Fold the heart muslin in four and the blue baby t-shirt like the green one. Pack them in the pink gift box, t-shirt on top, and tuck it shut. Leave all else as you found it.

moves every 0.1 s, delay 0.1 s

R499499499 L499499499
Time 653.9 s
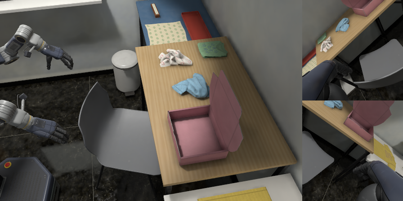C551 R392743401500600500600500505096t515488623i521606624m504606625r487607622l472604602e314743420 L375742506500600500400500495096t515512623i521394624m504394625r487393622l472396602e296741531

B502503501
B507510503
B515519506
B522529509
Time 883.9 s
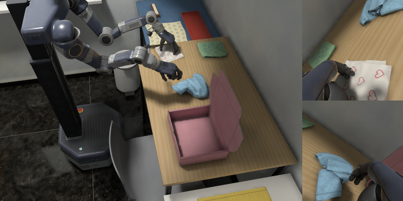C551 R524754497525597500597475500051t515514624i523580626m506580625r490540566l479539560e430754523 L521779583501600500407501538075t517495626i524405627m507405626r490460561l479459555e426754588

L497503504500507499500t498504499r500499498
L497502502500505499500r500499500l500500501
Lt498503499r500499502
L499502501r500500503l500501502
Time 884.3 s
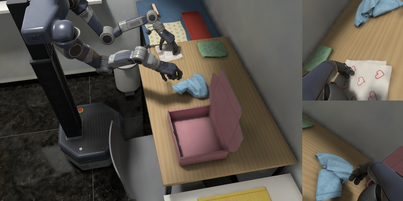C551 R524754497525597500597475500051t515514624i523580626m506580625r490540566l479539560e430754523 L521779584501600500411501546081t516499625i524404626m507403626r490459560l479459554e427754590

Ll500501502
Lr500500502
Lr500500502l501500502
L498500500t499498500i500502500m500502500
L498492500499500499500t500483501i500509501m500509500r499500500l501500500
L499483498498501497500t501467498i499517501m499517499r500500497l500500498
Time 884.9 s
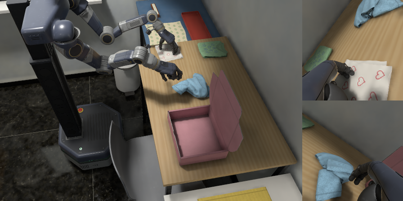C551 R524754497525597500597475500051t515514624i523580626m506580625r490540566l479539560e430754523 L521779584501600500411501546081t516500625i524404626m507403626r490459564l479460558e427754590

L502476490497503494500t503456492i499523500m499522497
L505474481495505492500t503463487i499523496m499522495r500500497l500500498
L507478473493507490500t498518501i501493499m500500501r500501505l500501504
L509484469492508489500t497527505i501493499m501494502
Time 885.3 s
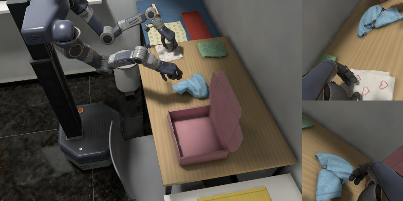C551 R524753497525597500597475500051t515514624i523580626m506580625r490540566l479539560e430754523 L523770579509599495414510550013t518456619i523429626m506427623r490459561l479460555e427753589

L508489474494506492500t498528506i501492501r500500502l500500502
L504494488497503496500t500512501i500499500m500497501r500500501l500500501
Lr500500501
L498500501
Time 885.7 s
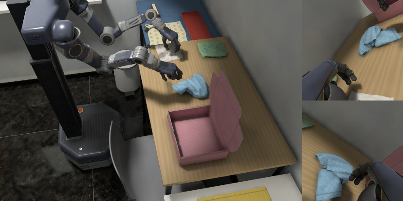C551 R524754497524597500597476500051t515514624i523580626m506580625r490540566l479539560e430754523 L527765569520597486420524555048t515484624i524421626m506421625r490460565l478461559e428753587

Lt500501500m500499500
hold
L500499498500501499500
L502497492498502497500
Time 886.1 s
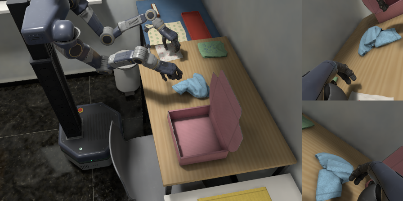C551 R524753497524597500597476500051t515514624i523580626m506580625r490540566l479539560e430754523 L527765569520597486420524555052t515487624i523420626m506420626r490460566l478461560e427753587

L504494485496503495500
L506492479494505493500
L507492474493506491500
L508494472493506491500
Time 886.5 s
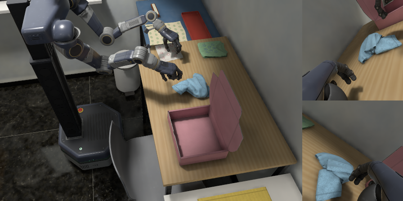C551 R524754497524597500597476500051t515514624i523580626m506580625r490540566l479539560e430754523 L529763563525594479425533558052t515487624i523420626m506419626r490460566l478461560e428753586

L508498472493506492500
L508500473492506492500
L508501472492506492500
L508501472492505492500
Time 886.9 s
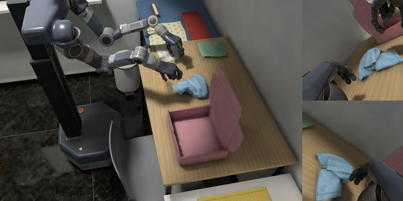C551 R524754497524597500597476500051t515514624i523580626m506580625r490540566l479539560e430754523 L534762550534588467436548560052t515487624i523420626m506419626r490460566l478461560e428752584

L507502475493504492500
L504502481495503494500
L502500489496502497500
hold
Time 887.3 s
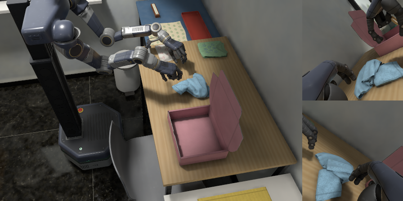C551 R524754497524597500597476500051t515514624i523580626m506580625r490540566l479539560e430754523 L537762539541580456446560559052t515487624i523420626m506419626r490460566l478461560e429751582

hold
L499499500500500499500
hold
hold
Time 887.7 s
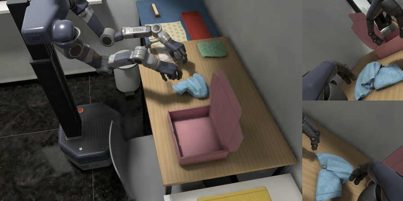C551 R524754497524597500597476500051t515514624i523580626m506580625r490540566l479539560e430754523 L538762538542579454447562558052t515487624i523420626m506419626r490460566l478461560e429751581

R502503502500497501500t500502500i500499500m500499500
R505506504499493503500t500509499i500496499m500496499r500500499l500500499
R508509506499489504500t500502500i500498500m500498500r500499500l500499500
R510511507499487505500t500509499i500495499m500495499r500500499l500500499
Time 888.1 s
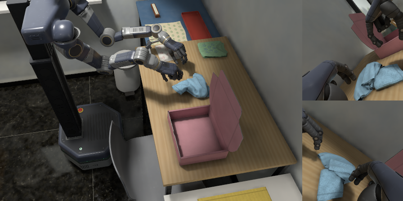C551 R525755498522597500597478505047t515516624i523579626m506579625r490540566l479539559e432754523 L538762538542579454447562558052t515487624i523420626m506419626r490460566l478461560e429751581

R510512507499487506500t500497500i501500500m500500501r500500501l500500501
R510511507499487506500i500501500
R510511507499486505500
R511512507499486505500m500501500
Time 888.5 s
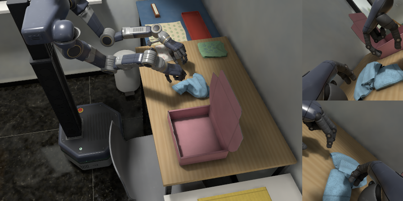C551 R529760501513599502596486525044t515518624i524577625m506577625r490540566l478539560e439751521 L538762538542579454447562558052t515487624i523420626m506419626r490460566l478461560e429751581

R511514508499487505500
R510516508498488505500
R509518508498489504500
R508520506499491503500
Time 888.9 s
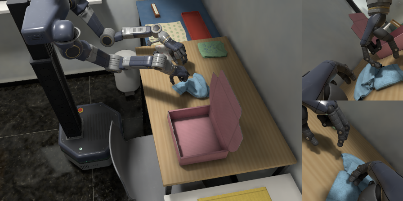C551 R534767504505600502590495544046t515516624i523578625m506578625r490540567l478539560e446747519 L538762538542579454447562558052t515487624i523420626m506419626r490460566l478461560e429751581

R505521504499494501500
R503521503499497500500e500501499
R500517501500499500500
R499510501
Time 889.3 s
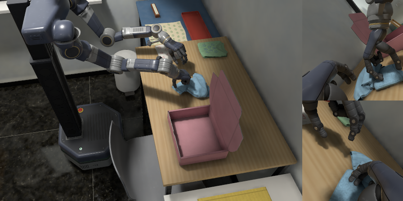C551 R537777506501600500585499553046t515516624i523578625m506578625r490540567l478539560e447747517 L538762538542579454447562558052t515487624i523420626m506419626r490460566l478461560e429751581

hold
hold
R499502500
hold
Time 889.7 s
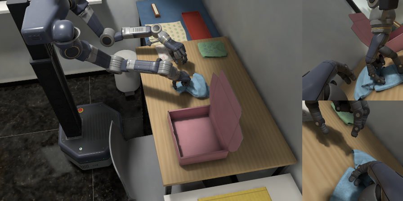C551 R537779506502600501585498553046t515516624i523578625m506577625r490540567l478539560e447748517 L538762538542579454447562558052t515487624i523420626m506419626r490460566l478461560e429751581

R498502500m500502501
hold
hold
hold
hold
Rm500503501
hold
Ri501500500
hold
hold
hold
Rm500503501
Rm500504502
Ri499500500
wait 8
Rt500505500i500495500m500496500
Rm500495500
R498501500i500495500m500495500
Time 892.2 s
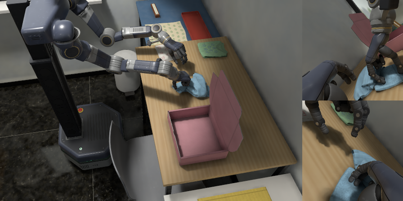C551 R537779506503600501585497553042t515518624i523575625m506576625r490540567l478539560e447748517 L538762538542579454447562558052t515487624i523420626m506419626r490460566l478461560e429751581

R498501500t500503500i500495500m500495500
Rt500503500i500495500m500495500
Rt500503500i500495500m500495500
Rt500503500i500495500m500496500
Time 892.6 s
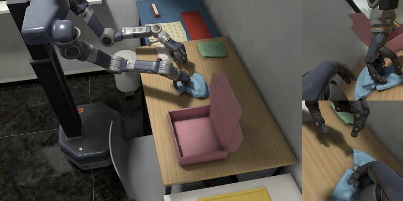C551 R537779506502600501585498553033t515522624i523569625m506570625r490540567l478539560e447748517 L538762538542579454447562558052t515487624i523420626m506419626r490460566l478461560e429751581

Rt500503500i500495500m500496500
Rt500504500i500495500m500496500
Rt500504500i500495500m500496500
Rt500504500i500495500m500496500
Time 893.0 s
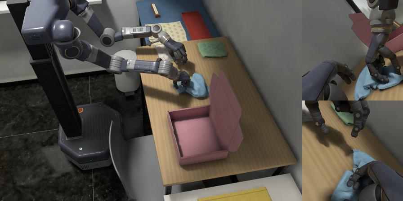C551 R537779506502600501585498553024t515526624i523564626m506566625r490540567l478539560e447748517 L538762538542579454447562558052t515487624i523420626m506419626r490460566l478461560e429751581

Rt500504500i500495500m500496501
Rt500504500i500494500m500496501
Rt500504500i500494500m500496500
Rt500504500i500494500m500495500
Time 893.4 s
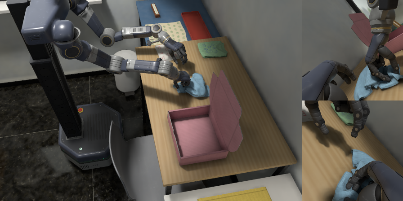C551 R537779506502600501585498553015t515530624i524558626m506561625r490540567l478539560e447748517 L538762538542579454447562558052t515487624i523420626m506419626r490460566l478461560e429751581

Rt500505500i500493499m500495500
Rt500505500i500493499m500495500
Rt499505500i500494499m500495500
Rt499506500i500495499m500495500
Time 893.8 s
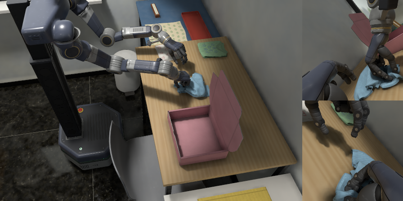C551 R537779506502600501585498553005t515533625i524551626m506556625r490540567l478539560e447748517 L538762538542579454447562558052t515487624i523420626m506419626r490460566l478461560e429751581

Rt500507500m500495500
Rt500505499m500494500
Rt501518494i497492497m499492496r500500499l501500499
Rt504534485i494485493m498485491r500500497l501500497
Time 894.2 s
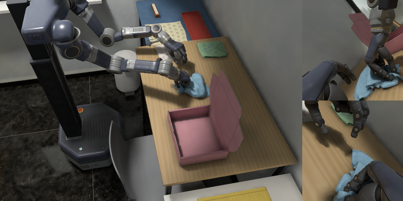C551 R537778506502600501585498553002t515534626i525549625m507553627r490540567l478539560e447748517 L538762538542579454447562558052t515487624i523420626m506419626r490460566l478461560e429751581

Rt506546474i491479489m498479486
Rt507546474r500500497l501500497
Ri492479488r500500497l501500497
Rt507545474r500500497
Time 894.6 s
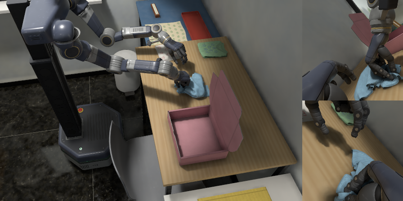C551 R537779506502600501585498553000t514536625i525548625m506552625r490540563l479539557e447748517 L538762538542579454447562558052t515487624i523420626m506419626r490460566l478461560e429751581

Rr500500497l500500498
Rr500500497l500500498
Rl500500498
Rr500501497l500501498
hold
